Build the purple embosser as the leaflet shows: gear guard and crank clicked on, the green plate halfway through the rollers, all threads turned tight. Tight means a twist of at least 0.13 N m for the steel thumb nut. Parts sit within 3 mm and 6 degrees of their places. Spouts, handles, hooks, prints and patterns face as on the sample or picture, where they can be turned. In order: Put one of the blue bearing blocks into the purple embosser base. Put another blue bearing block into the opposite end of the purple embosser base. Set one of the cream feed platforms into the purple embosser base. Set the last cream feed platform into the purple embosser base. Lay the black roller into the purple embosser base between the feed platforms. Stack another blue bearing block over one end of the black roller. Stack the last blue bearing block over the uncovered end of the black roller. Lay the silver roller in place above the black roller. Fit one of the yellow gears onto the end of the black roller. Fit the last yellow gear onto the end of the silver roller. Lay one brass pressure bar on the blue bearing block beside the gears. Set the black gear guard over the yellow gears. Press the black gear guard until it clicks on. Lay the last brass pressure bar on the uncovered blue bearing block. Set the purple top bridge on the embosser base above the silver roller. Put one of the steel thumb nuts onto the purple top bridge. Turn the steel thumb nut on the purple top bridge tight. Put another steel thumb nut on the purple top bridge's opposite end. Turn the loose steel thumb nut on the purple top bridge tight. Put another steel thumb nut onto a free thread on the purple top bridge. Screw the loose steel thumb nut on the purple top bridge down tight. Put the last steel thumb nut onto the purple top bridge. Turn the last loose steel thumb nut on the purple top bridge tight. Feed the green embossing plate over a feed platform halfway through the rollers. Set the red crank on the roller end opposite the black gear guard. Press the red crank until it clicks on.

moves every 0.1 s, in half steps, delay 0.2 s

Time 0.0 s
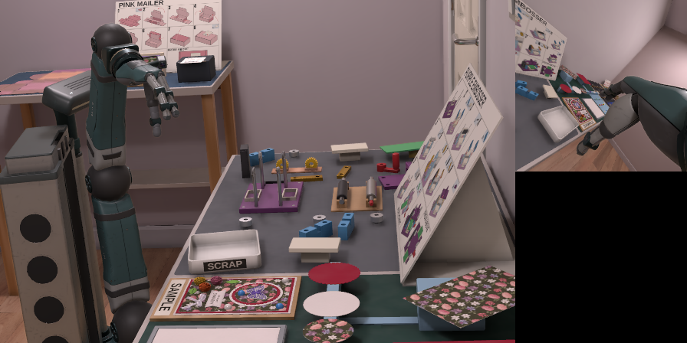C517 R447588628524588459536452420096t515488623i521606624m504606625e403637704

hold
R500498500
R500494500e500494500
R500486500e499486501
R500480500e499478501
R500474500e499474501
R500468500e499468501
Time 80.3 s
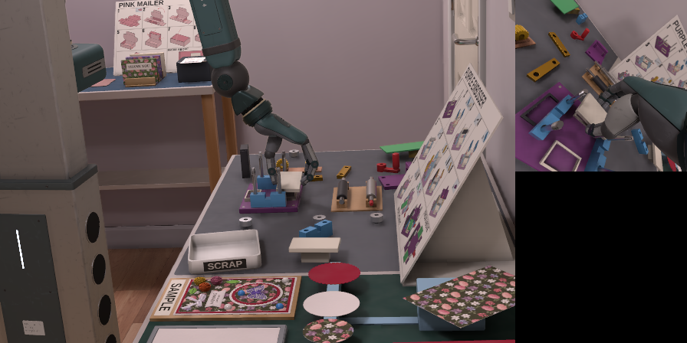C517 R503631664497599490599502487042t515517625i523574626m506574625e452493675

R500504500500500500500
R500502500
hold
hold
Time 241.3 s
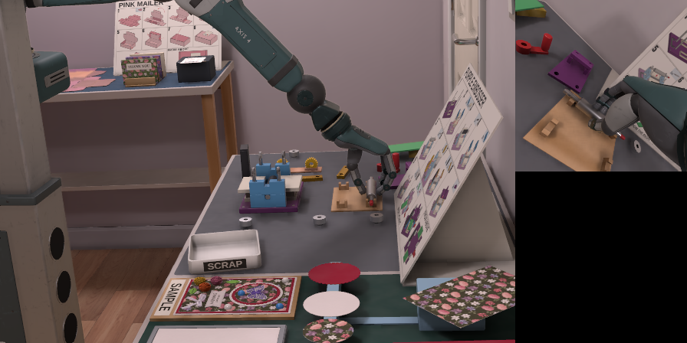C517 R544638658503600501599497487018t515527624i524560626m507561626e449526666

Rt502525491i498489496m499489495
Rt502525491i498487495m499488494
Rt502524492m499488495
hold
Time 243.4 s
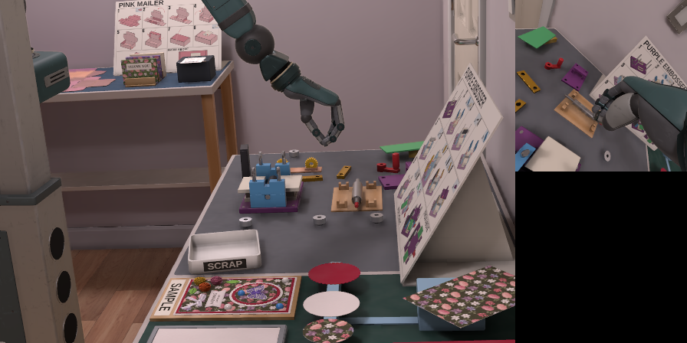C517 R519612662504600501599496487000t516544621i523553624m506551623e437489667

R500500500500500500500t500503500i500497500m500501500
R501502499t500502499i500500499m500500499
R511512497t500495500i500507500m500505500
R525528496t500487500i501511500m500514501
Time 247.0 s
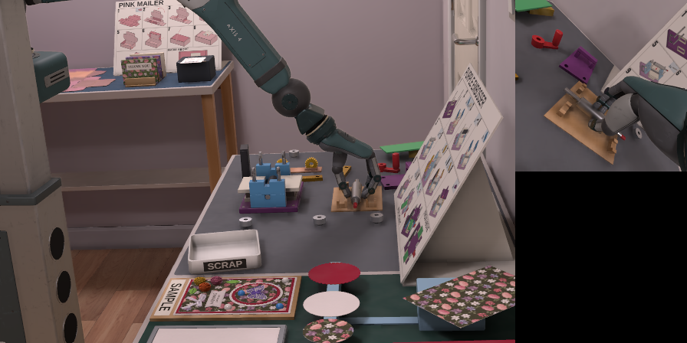C517 R536639659503600501599497487019t515527624i524562626m506561626e449521666

Rt502520494i498493497m499490496
Rt503527490i497489495m499487494
Rm499489495
Rt503526491i498488496m499488495
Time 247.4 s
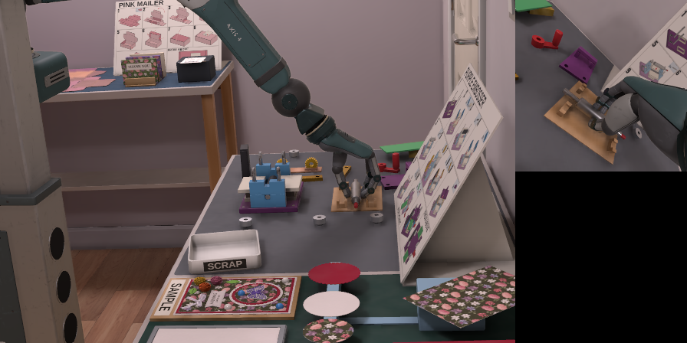C517 R536639659503600501599497487016t515528624i524559626m507560625e449521666

hold
hold
hold
R500484500
R500464500
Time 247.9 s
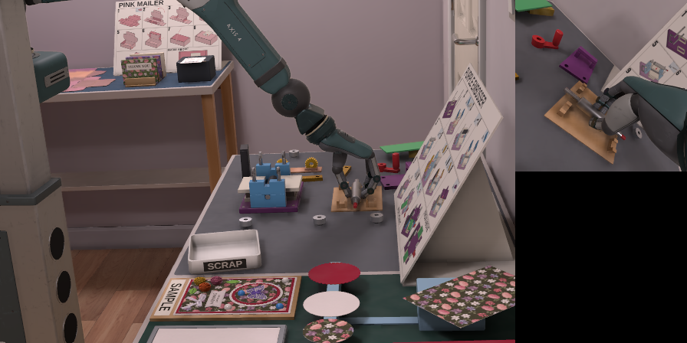C517 R536639659503600501599497487015t515530624i524559625m506559625e449521666

R501432499500500500500
R499408499
R496402502
R489412503
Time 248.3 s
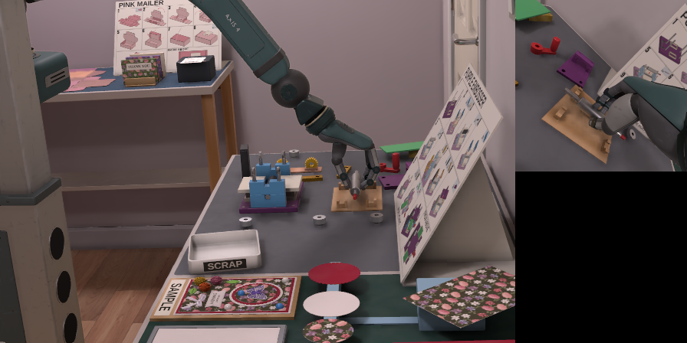C517 R536632659503600501599497487015t515530624i525560626m506560625e447514666

R472438504t502525491i497487495m500487494
R451460506
R424480511
R406492515
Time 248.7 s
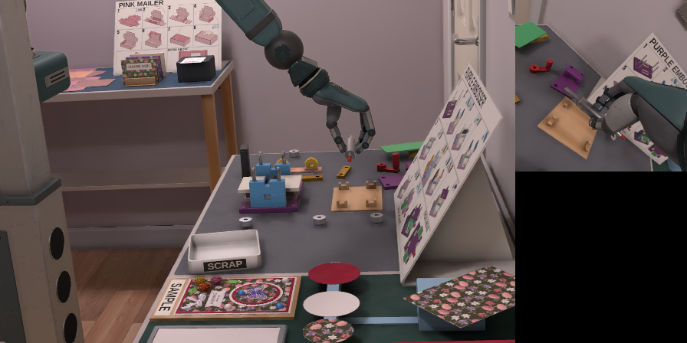C517 R533614659503600501599497487015t515530624i524560626m506560625e442499666

R397498515
R394500516501502501500
R400502513
R411508512
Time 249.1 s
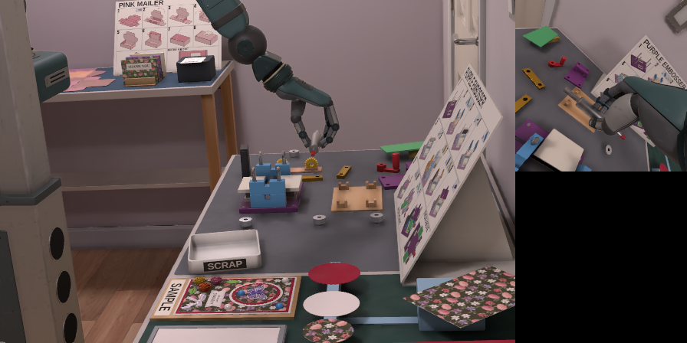C517 R514612662504600501599496487015t515530624i524560625m506560625e435487667

R435524510
R461540507
R480544503
R493536502
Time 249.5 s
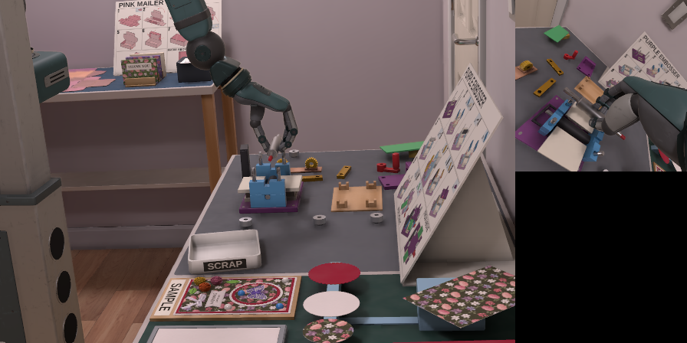C517 R495615665504600502599497486014t515530624i524559625m506559625e432483668

R497520500
R500504500500500500500
hold
hold
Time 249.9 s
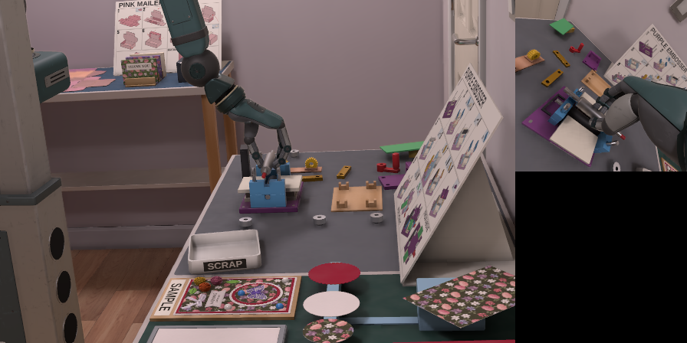C517 R493622665503600502599497486014t515530624i524560625m506559625e435486668

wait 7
R501502499
R501506499
R500508500
R500506500
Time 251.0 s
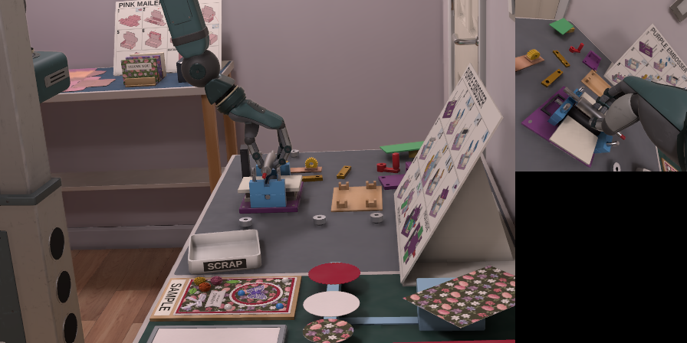C517 R493622665503600502599497486014t515530624i524560625m506559625e436487668

R500506500
R500508500
R499508501
R499506501
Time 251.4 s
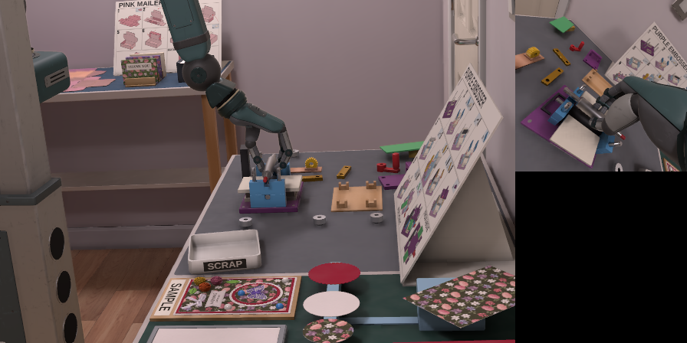C517 R494624665503600502599497486014t515530624i524560625m506559625e436488668

hold
hold
Rt501525491
hold
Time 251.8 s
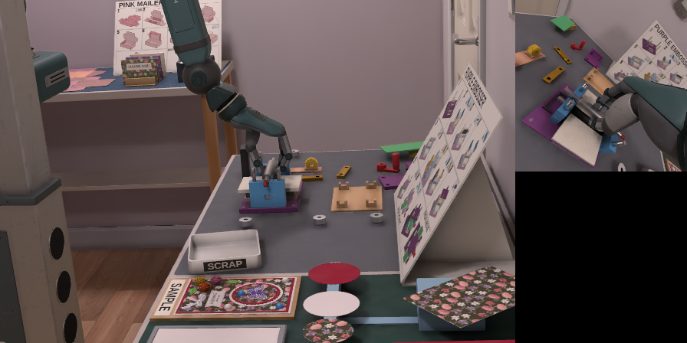C517 R493626665503600502599497486014t515530624i524560625m506559625e437490668

R499498499
R499504499
R500508500
R500510500
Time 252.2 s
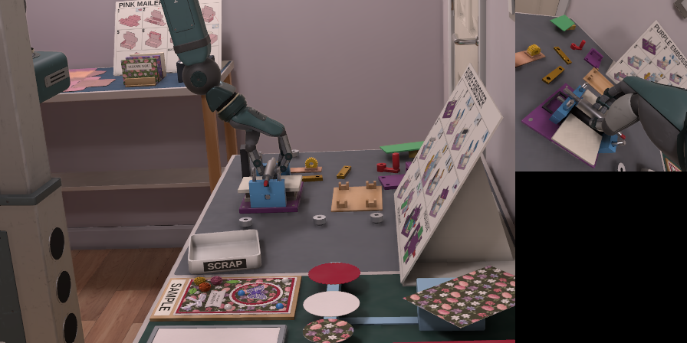C517 R493626665503600502599497486014t515530624i524559625m506560625e437490667

R500508500
hold
hold
R500504500t501519494i498491497m499490495
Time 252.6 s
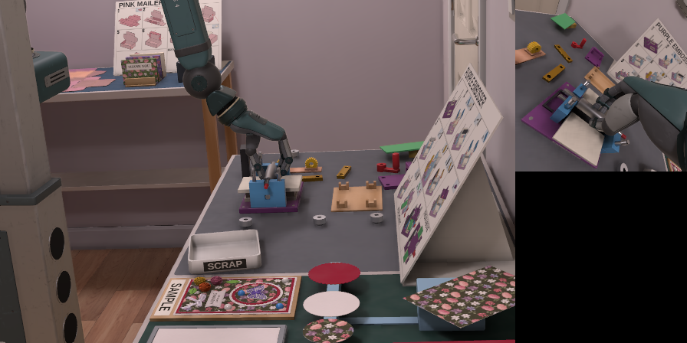C517 R493628665503600502599497486014t515530624i524559625m506560625e438491667

Rt500506499i499497499m500496499
Rt500499500i500501500m500501500
Rt500497500i500503500m500503500
Rt500496500i500505500m500505500
Rt500494500i500510500m500510500
Rt501497500i500507500m500507500
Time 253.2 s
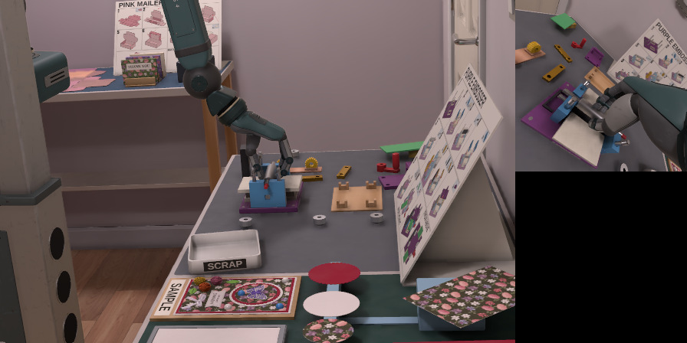C517 R493628665503600502599497486018t514527624i524561626m506561625e438492667

Rt501499500
R500496500t501501500
R500486500t500501500
R500472500t500501500
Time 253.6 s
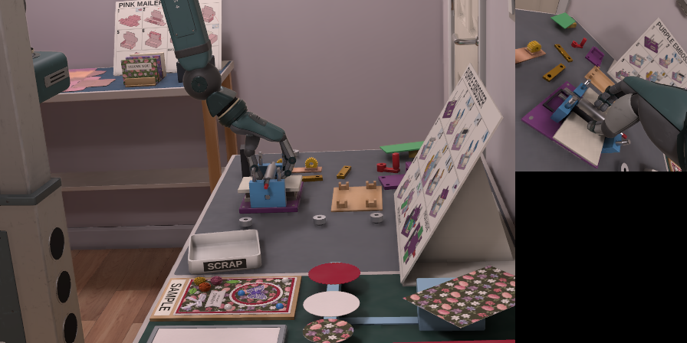C517 R493628665503600502599497486031t515523624i524569625m506569625e438492667

R500456500
R500446500
R499452501
R500468500
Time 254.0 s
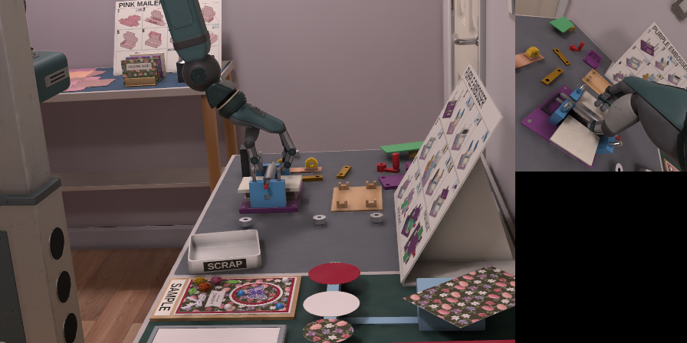C517 R494622665503600502599497486030t515524624i524569625m506569625e435487668

R500484500
hold
hold
hold
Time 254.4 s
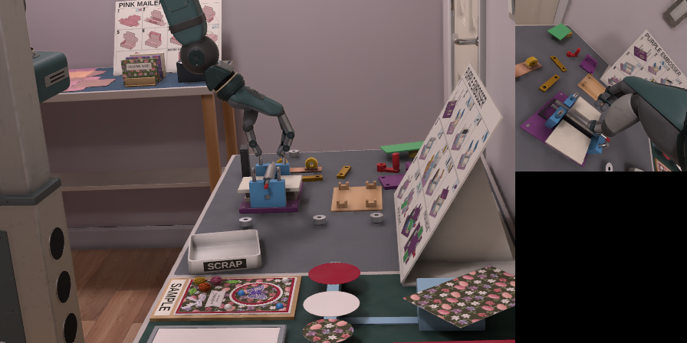C517 R493615665503600502599497486030t515524624i524569625m506569625e431481668

Rt500499500i500502500m500499500
Rt500492502i499511502m499492496
Rt500479502i497524502m499478478
Rt500469499i496530499m499477462
Rt500471497i495524497m499486459
Ri496515496m500494471
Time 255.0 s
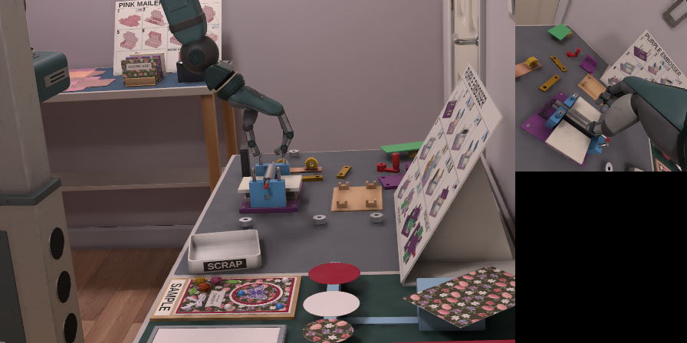C517 R493615665503600502599497486038t515517626i523580628m507560619e431481668

Ri495507498m501500487
Rm501499494
hold
hold
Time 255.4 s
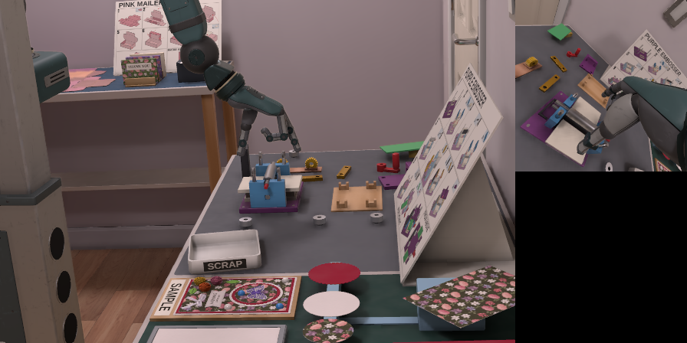C517 R493615665503600502599497486071t515488623i518605624m506544577e431481668

R498490496499500499500t500511501i499490501
R497480489497500500500i499487501
R491484469494500500500t500515501
R483494445490500499500t500512500i500489500
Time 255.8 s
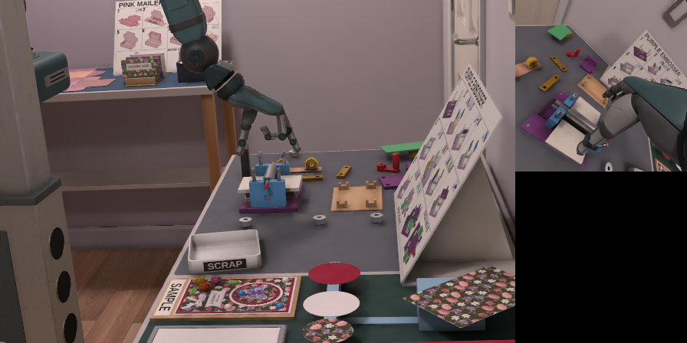C517 R493614664504600501599497486063t515493624i515599625m506544574e430479668

R477498420486500500500t500513500i500489500
R473500403483502500500t500513500i500488500
R472500396483502500500t500512500i500489500
R470502395482502502500t500506500i500498500
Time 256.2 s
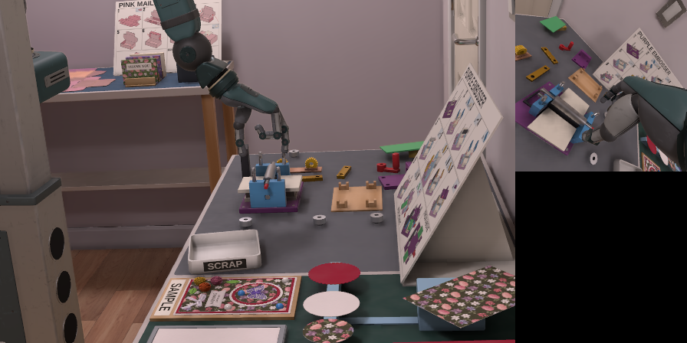C517 R490612654503600494599496486043t515507624i515586626m506544574e428478663

R469504393482502502500t500508499i501491499m500500499
R469504393480502503500t500501500i500495500m500499500
R470504398482502505500t500502500
R472504407483502503500t501506499i501493499m500500499
